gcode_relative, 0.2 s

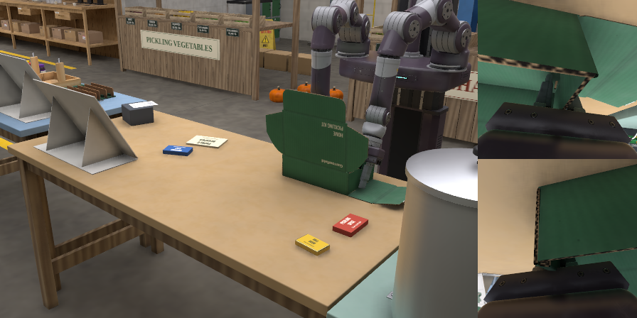R 504 -103 31, 55 2 -84, -5 100 -1, 15. L 505 139 20, 42 2 -91, -3 100 0, 22. Base. Camera 1794 865 662, -67 -65 -36, -69 72 0

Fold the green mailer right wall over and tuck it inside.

T1 G91 G1 X-0.3 Y0.1 Z-1.2 A-0.2 B-0.3 C0.0 S13.1
T2 G91 G1 X-0.4 Y0.2 Z0.3
